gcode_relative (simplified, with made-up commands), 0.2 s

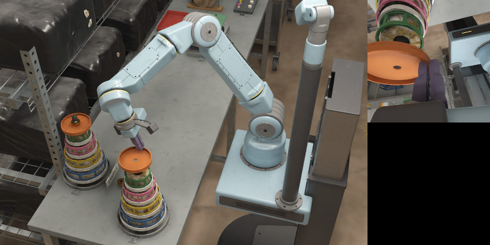R 400 299 294, -30 -2 -95, 0 -100 2, 2. Base. Camera -85 1289 1382, 24 -70 -68, -95 -30 -3

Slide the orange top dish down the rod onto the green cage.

G91 G1 X-1.7 Y-1.5 Z0.6 A0.0 B0.0 C0.0 S0.0
